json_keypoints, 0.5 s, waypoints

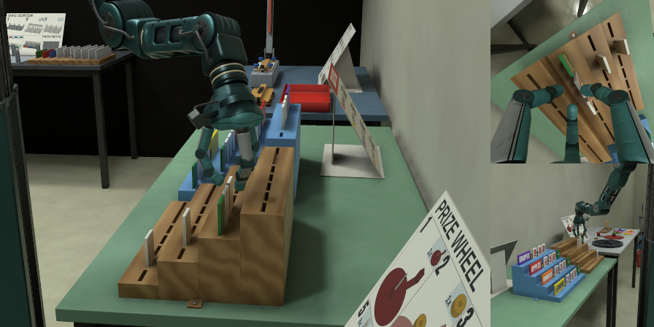R 341 -476 186, 0 1 -100, -19 98 1, 33, tips 0 -25 152, 21 12 152, -22 12 153. Base. Camera 143 -1437 519, 21 93 -30, 97 -22 -1
{"arm": {"points": [341.4, -477.3, 306.2, 346.1, -502.1, 186.0, 336.3, -450.2, 186.5], "thumb": [0.0, -25.0, 152.1], "index": [21.1, 12.2, 152.0], "middle": [-21.6, 12.5, 152.7]}, "base": [0.0, 0.0, 0.000]}

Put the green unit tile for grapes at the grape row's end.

{"arm": {"points": [315.1, -514.6, 276.7, 320.0, -540.6, 156.8, 310.6, -488.9, 156.7], "index": [20.4, 12.2, 152.0], "middle": [-20.7, 12.3, 152.6]}}
